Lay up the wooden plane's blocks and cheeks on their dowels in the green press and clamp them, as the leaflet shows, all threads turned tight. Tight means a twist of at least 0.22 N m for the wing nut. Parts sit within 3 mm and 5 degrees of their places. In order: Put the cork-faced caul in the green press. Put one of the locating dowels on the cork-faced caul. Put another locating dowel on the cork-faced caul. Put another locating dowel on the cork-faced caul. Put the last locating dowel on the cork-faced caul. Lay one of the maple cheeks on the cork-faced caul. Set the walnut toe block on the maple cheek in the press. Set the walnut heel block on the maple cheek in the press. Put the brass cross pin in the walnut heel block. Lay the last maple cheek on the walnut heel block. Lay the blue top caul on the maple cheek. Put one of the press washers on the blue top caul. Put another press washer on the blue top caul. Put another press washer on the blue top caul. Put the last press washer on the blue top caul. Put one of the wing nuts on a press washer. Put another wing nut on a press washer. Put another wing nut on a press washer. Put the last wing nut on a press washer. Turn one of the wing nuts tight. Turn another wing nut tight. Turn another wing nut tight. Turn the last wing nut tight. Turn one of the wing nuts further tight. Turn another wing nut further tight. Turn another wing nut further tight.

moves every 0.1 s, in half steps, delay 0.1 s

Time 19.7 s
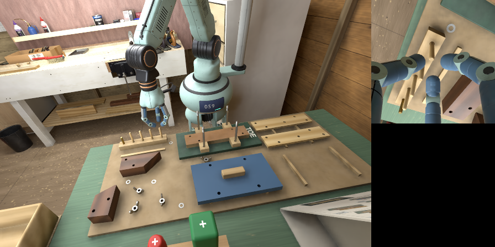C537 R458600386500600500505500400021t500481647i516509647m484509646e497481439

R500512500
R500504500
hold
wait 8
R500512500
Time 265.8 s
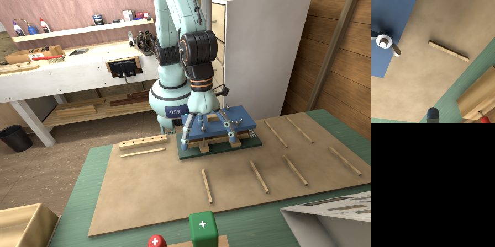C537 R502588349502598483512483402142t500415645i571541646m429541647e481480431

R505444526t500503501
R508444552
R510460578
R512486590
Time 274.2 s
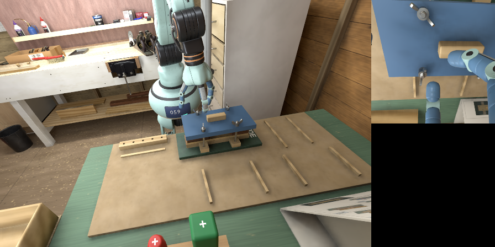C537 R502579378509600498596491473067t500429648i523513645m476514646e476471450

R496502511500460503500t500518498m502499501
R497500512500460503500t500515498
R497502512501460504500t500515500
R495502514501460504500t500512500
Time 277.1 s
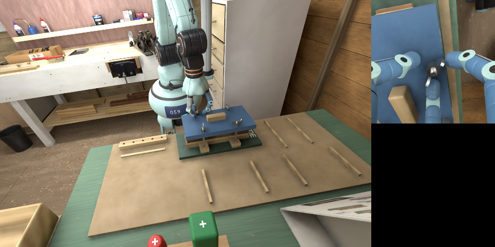C537 R498593389500600500554500584033t500475646i521512647m479512646e477471449

Rt500504500i496497500m504498500
hold
Rt500504500i495497500
Rt500504500i495498500m504498500
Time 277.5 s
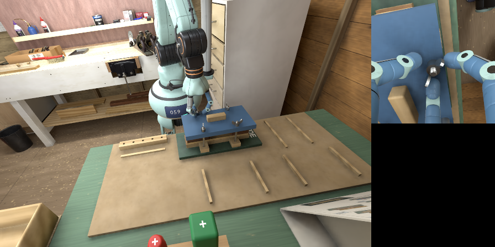C537 R498593389500600500554500584026t500478646i518510647m481511646e477471449

Rt500504500i495498500m504498500
Rt500504500i495497499
Rt500504500i499499499m504498500
Rt500504500m504498500
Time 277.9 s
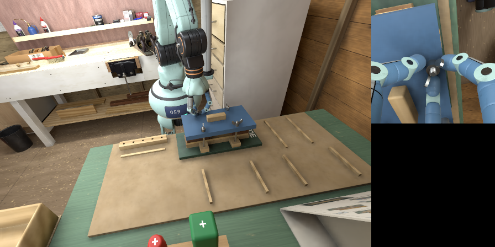C537 R498593389500600500554500584018t500483646i515509647m485509646e477471449

Rt500504500m504498500
Rt500499500m504497500
Rt500499500m504497500
Rm505496500
Rm505496499
Rm506496499
Rm507495499
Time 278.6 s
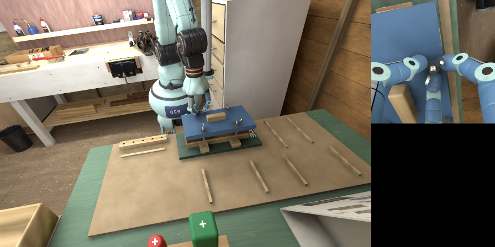C537 R498593389501600499554500584014t500484647i514509646m489507648e477471450

hold
Rt500503499i498498499m505496497
Rt500509496i490494495m512492491
Rt500514493i484491491m519488486
Rt500515492i483490489m521487485
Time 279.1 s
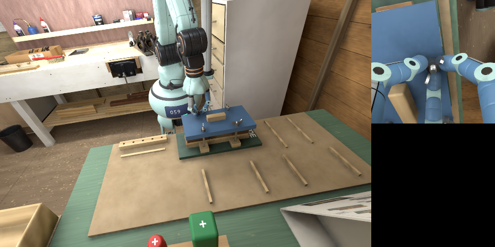C537 R498593389501600500554500584011t500486646i513507646m491507647e477471449

hold
Rt500513493m519487487
Ri484491490
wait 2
R496502501501542502500
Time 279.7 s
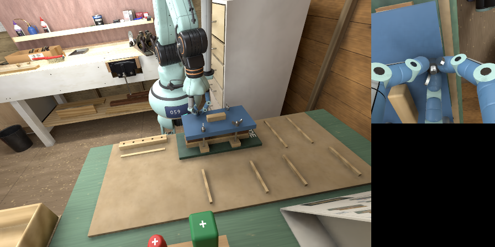C537 R498593389500600500554500584009t500486646i512507645m491506647e477471449

R496502501501584502500
R496502501500598500500
R497502502500602500500
R497502502501602502500
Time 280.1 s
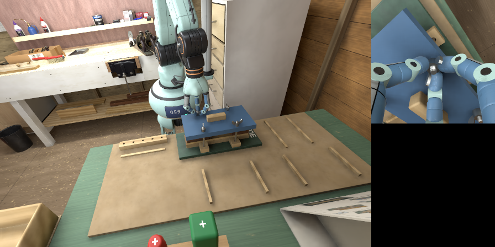C537 R498593389500600499595500532010t500486646i512507645m493509647e477471449

R497502502503600500500i483492490m516483487
R498502501500600500500
R498502501500602500500t500514493i484494491m512480488
R497500502500602500500
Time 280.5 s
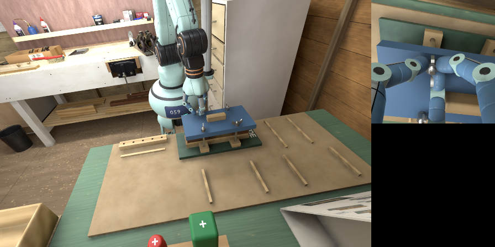C537 R498593389500600499595500469009t500486646i511506644m496510646e477471449

R498500504502600499500m511479489
R500502503502602499500
R500500503500602500500m509479489
R500500503500600500500
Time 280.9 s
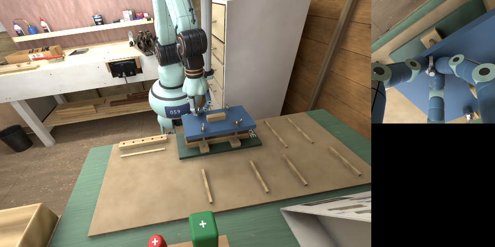C537 R498593389500600499540499408007t500486646i511506644m496508646e477471449

R500500503502602499500
R500500503502600499500i486495492m508478489
R500500503500602500500
R500500503500600500500t500515492i486496493m506476489
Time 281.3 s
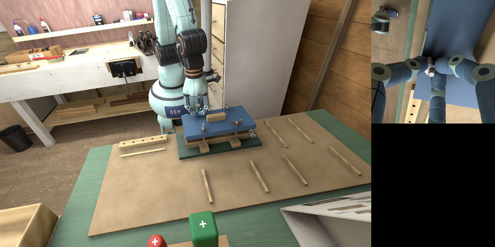C537 R498593389500600499467499406008t500485646i510505644m498510645e477471449

R500500503503602500500
R499500506502602499500i488499495
R501500507500594500500
R502500506498562501500
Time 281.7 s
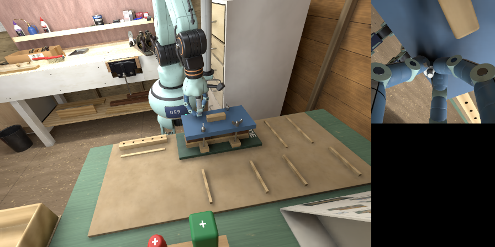C537 R498593388501600500413501451008t500485646i509504644m499511645e477471449

R502500506
Rt501516491i486500493m501473492
hold
R504500505500502500500t501512493i489500494m501481495
R504500505500486500500t500504498i496500498m501495498
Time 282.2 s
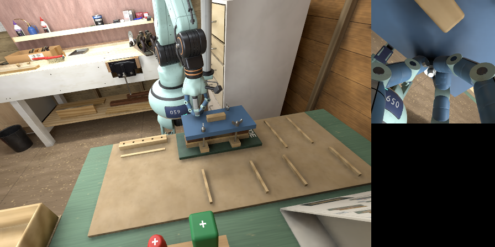C537 R498593389500600500409500459009t500485646i511503644m503512643e477471449

R502500503500470500500t500499500i501500500m499500500
R502500503498462501500t500496500i503501500m497501500
R501500504498460501500t500494500i504502500m496502500
R500500503500458500500t500488500i511509501m482507502
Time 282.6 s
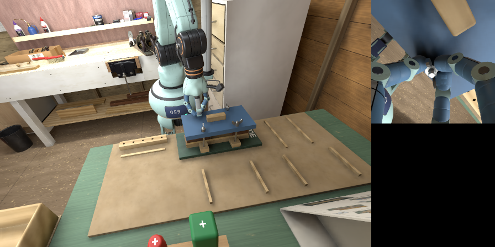C537 R498593389500600500421500439014t500483646i513504645m502514643e477471449

R500500500500462500500t500492501i512511502m475503503
R502500499500476500500i508507502m475501503
Ri502503501m487497502
Rm495496501
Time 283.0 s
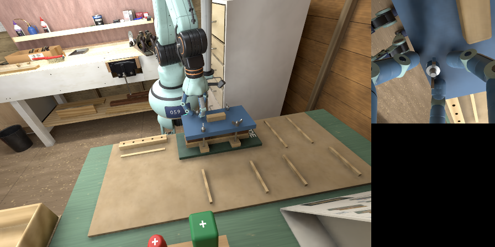C537 R498593389500600500436500423037t500474647i524513646m481517646e477471449

Rm500497500
Rm501498500
hold
R500498500
R498478501m501500500
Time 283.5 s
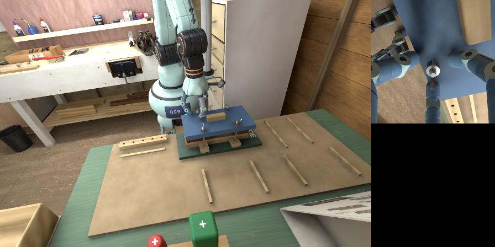C537 R498593389500600500436500423037t500473647i523513646m476513646e477471449

R500458500500496500500t500501499
R506446495500476500500t500505498i496497498m505498498
R515448491500450500500t500508498i491495497m509495497
R523466484500426500500t500510497i488493495m511493495
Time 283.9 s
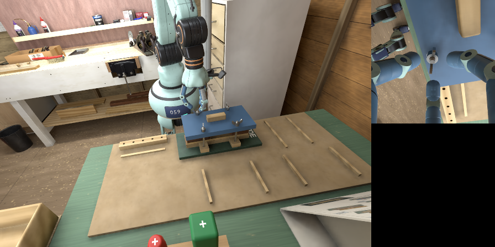C537 R500583388500600499452500412029t500478645i519511645m480512645e475469455

R526488482500412500500t500499501i500500501m500500501
R527498479501408502500t500494502i506503503m495503503
R527498479500406500500
R528500481502404499500
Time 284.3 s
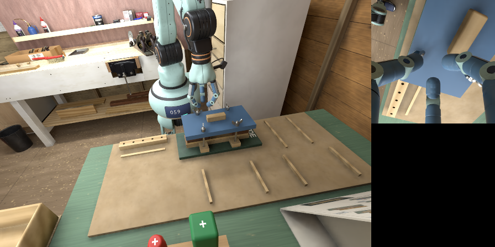C537 R505581384500600500509500400028t500477646i519511646m481511646e477470452

R529500482500404500500
R528500481500406500500
R528500481500406500500
R528502481500406500500
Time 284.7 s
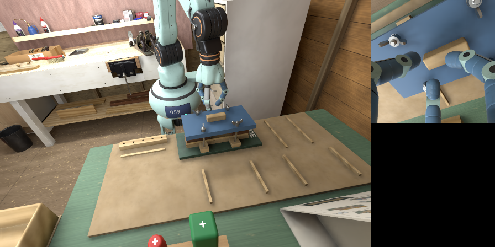C537 R512581380500600500578501437033t500475647i521512647m479512647e481473447

R528500481499406498500
R526500482499406498500
R526500482500406500500
R528500481500406500500
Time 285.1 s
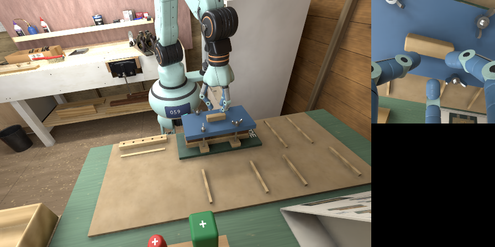C537 R518581376500600500600500504033t500475647i521512647m479512647e484475443

R528500481500406500500
R526498482499406498500
R526500482499406498500
R528502481500406500500
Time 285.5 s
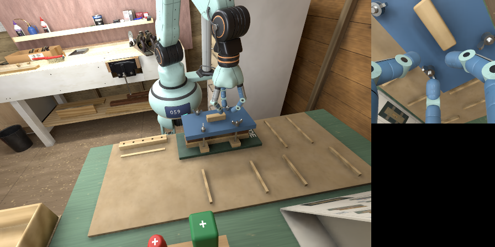C537 R524581372500600500573500568033t500475647i521512647m479512647e487477439

R526504482500408500500
R525508483499416498500
R522512486499424498500
R517522489500440500500
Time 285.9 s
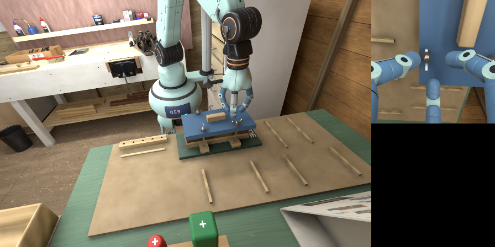C537 R529582368500600500518500598033t500475647i521512647m479512647e490480435

R514530492500458500500
R506522495499478498500
hold
hold
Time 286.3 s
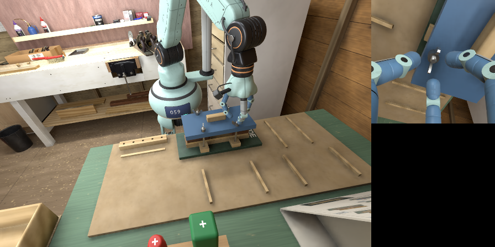C537 R531587367500600500497500600033t500475647i521512647m479512647e492482432

hold
R500514500500484500500
R500526500500470500500
R500532500500478500500
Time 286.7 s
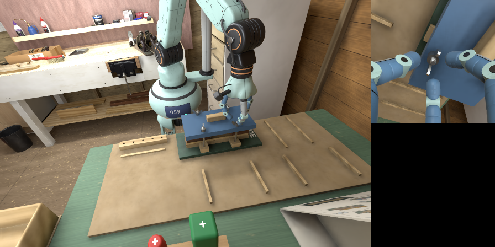C537 R531589367500600500486500599033t500475647i521512647m479512647e492483432

R500528500500492500500
R500518500
hold
Rt500505500i496498500m504497500
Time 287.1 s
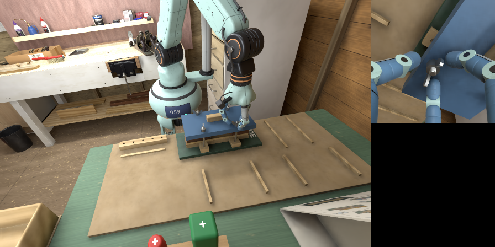C537 R531593367500600500483500599033t500475647i521512647m479512647e493484430

hold
Rt500505500i495498500m505497500
Rt500505500i495498500m505497500
Rt500505500i496498500m505497500
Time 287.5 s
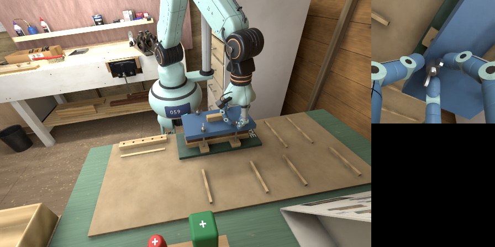C537 R531593367500600500483500599022t500481647i517510647m484509647e493484430

Rt500505500i496497500m505497500
Rt500505500i496497500m505497500
Rt500501500i496497500m505497500
Ri500499500m505497500
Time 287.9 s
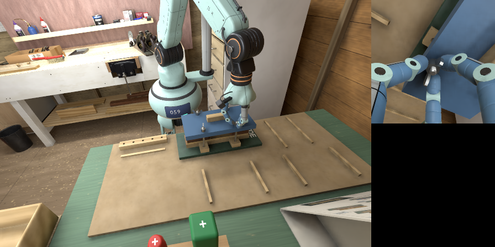C537 R531593367501600500483500599014t500484648i513508647m488507648e493484430

Rt500500499i500500499m506496499
Rm507496499
hold
Rm507495499
Rt500505498i495497498m507495496
Rt500510495i488493494m513491491
Rt500515492i482489489m520488485
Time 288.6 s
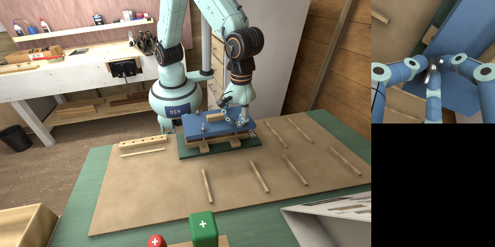C537 R531593367501600500483500599012t500484647i513508646m490506648e493484430

Rt500516492i482489489m521487485
Rt500515493m520487486
Rt500514493
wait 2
R498502497500536500500
R498502497500570500500
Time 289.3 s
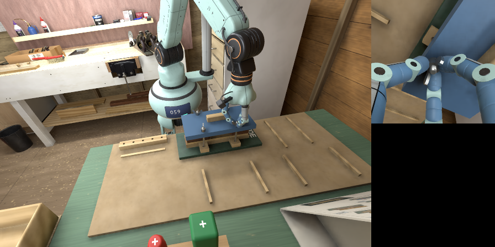C537 R531593367501600500483500598009t500486646i512507646m492506647e493484430

R496502498501584502500
R496502498501584502500i483489489m516484487
R496502498500586500500m515482487
R497502500498580501500i483492490m512480488
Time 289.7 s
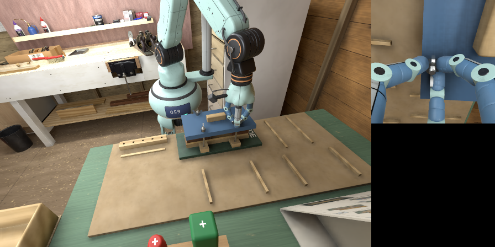C537 R531593367500600500545500589008t500486646i512505645m497509645e493484430

R497500500501552502500m509480490
hold
Rm508478489
hold
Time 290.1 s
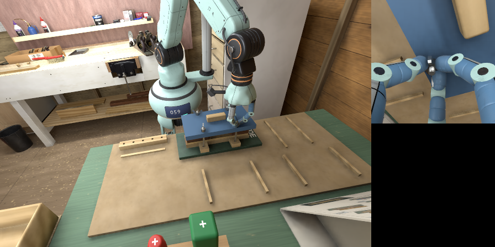C537 R531593367500600500569500572008t500485646i511505645m497510646e494484430

Rt501515492i483494490m508476488
R496502498500512500500
R496502498500550500500
R496502498500588500500t501516492i484495491m508475488
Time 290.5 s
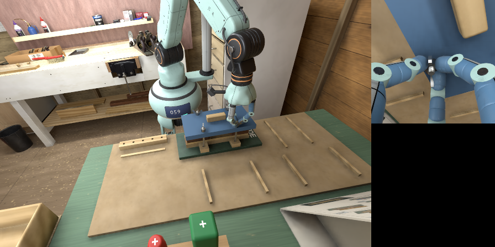C537 R531593367500600500571500570008t500485646i511505645m496510646e493484430

R496502498500604500500
R497502500501608502500
R497500500503608500500
R496500501502610499500
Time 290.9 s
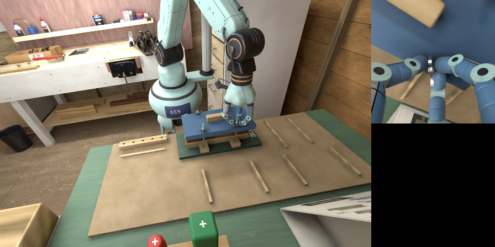C537 R531593367500600499600500497008t500485646i510505645m496510646e494484430

R496502501500608500500
R497502502500608500500
R497500502502610499500
R496500505502608499500
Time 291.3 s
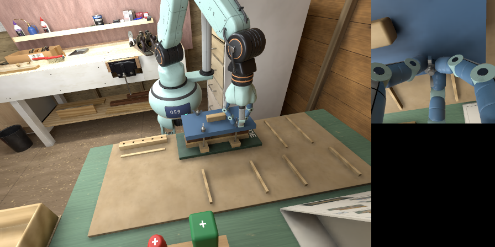C537 R531593366500600499568500426008t500485647i510505645m496510646e494484430

R498500504500608500500t501516491i485495491
R499500506500610500500t501516491
R499500506500610500500t501517491
R499500506499600498500t501517491i485496492
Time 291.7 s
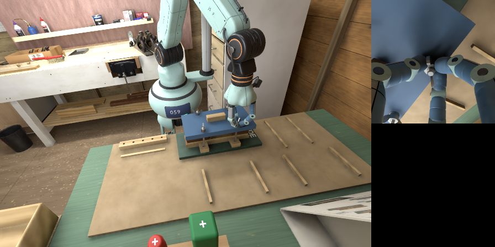C537 R531593366500600500495500400009t500485646i509505644m498511646e494484430

R496500508500562500500t501517492i487497494
R498500507500524500500t501517491i487498493m503474490
Rt502517491i484499492m499474492
Rt502517491m499474493
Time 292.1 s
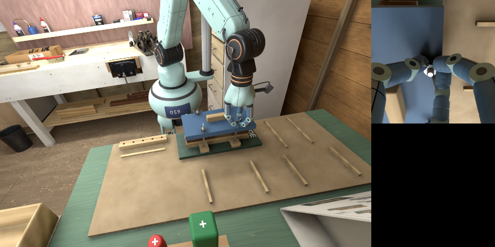C537 R531593366500600500461500408010t500485647i511503645m504512643e494484430

R501500507499500498500t501512494i489498495m501484496
R501500507499484498500t500504498i496500498m501496499
R499500506500466500500t500498500i501501500m499500500
R499500506500458500500t500496500i503501500m497501500
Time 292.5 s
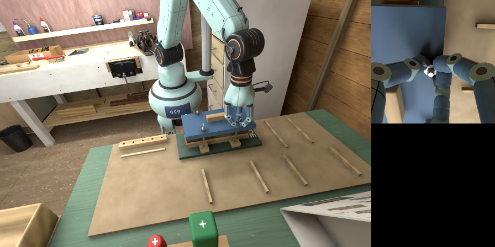C537 R531593367500600500470500405011t500485646i511503645m504513643e493484430

R500500503500456500500t500494500i504503500m494502500
R498500501500454500500t500489500i511509500m478505502
R500500500500458500500t500492500i511510501m474506502
R500500500500476500500i507506501m472501502
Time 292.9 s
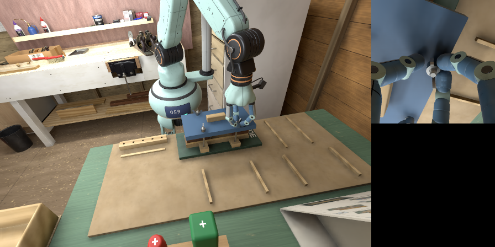C537 R531593367500600500503500400025t500476646i518509645m492516644e493484430

Rm488497502
Rm498496502
R500500500500500500500
Rt500502500i498500500m501499500
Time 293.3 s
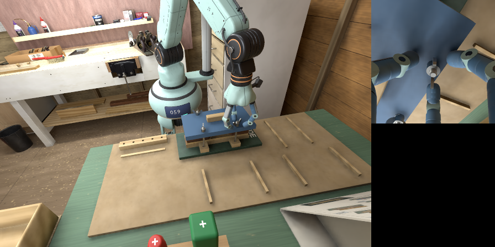C537 R531593367500600500510500400039t500473646i523513646m474515647e493484430

Rt500507498i491496497m507496497
R500496500t500511496i486493494m512493494
R500476500t500498501i502501501m501499501
R501456504500494500500t500497502i504502503m499500501
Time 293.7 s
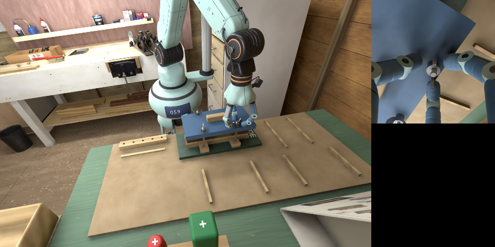C537 R531593367500600500510500400024t500481644i514508643m479513645e493483431

R501444514500476500500t500494503i508504504m500500502
R498446527500454500500
R495466539500430500500t500499500m501500500
R494488548500416500500
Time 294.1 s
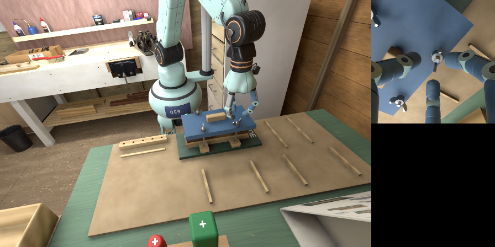C537 R530581371500600500534500406034t500475647i521512647m478513647e490478438

R495498552500410500500
R495498552500408500500
R495500552500408500500
R494502551501410502500
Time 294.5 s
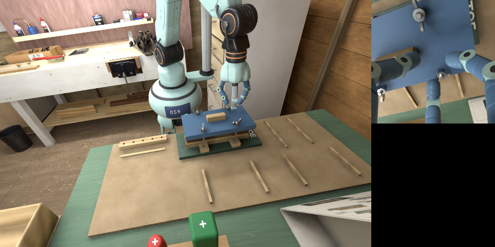C537 R529581382500600499586499448034t500475647i522512647m479513647e486474446

R494508545501418502500
R495514539500430500500
R495526526502452499500
R497530515503472500500
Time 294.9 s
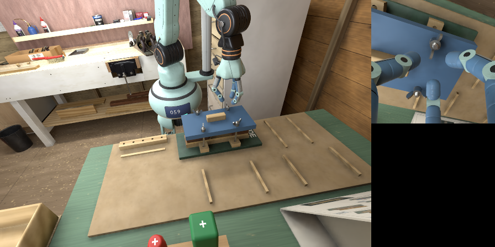C537 R528583391500600499600500498034t500475647i522512647m478513647e484472449

R499520506501488502500
hold
hold
R500502500
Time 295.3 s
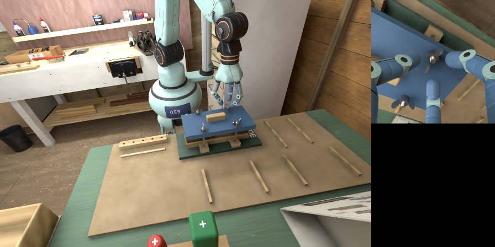C537 R528587393500600500599500512034t500475647i522512647m478513647e485473448

R500514500500508500500
R500526500500514500500
R500530500500510500500
R500528500
